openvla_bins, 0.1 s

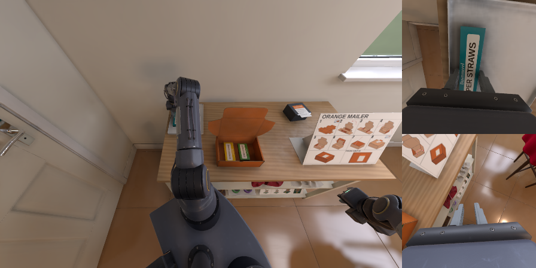R 515 247 465, 41 33 85, 50 69 -52, 24. L -176 -136 982, 0 60 80, 100 0 0, 43. Base. Head 57 53. Camera 727, 0 -60 -80

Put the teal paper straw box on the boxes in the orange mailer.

128 128 128 128 128 128 57 128 125 122 128 128 128 80 128 128 128 128 128
